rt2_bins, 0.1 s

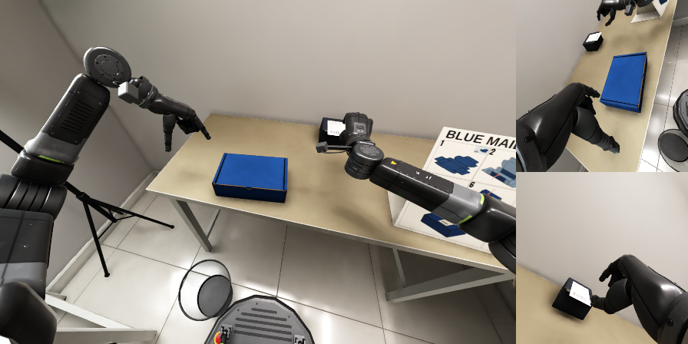R 685 -230 963, 76 -9 -64, 63 -11 77, 19, tips 15 22 124, 16 70 126, 6 43 75, -10 40 66, -22 39 60. L 509 259 1003, -12 -1 -99, -63 77 6, 71, tips 15 12 123, 15 -105 124, 6 -44 74, -10 -40 66, -22 -39 59. Base. Head 6 41. Camera 129 10 1312, 67 8 -74, 11 -99 -1

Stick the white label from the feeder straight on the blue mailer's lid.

0 129 127 128 128 127 128 215 128 128 128 128 127 128 128 128 128 128 128 128 128 128 128 128 128 128 128 128 128 66 128 128 128 128 128 128 128 128 128 128 128 128 128 128 128 128 128 128 128 128
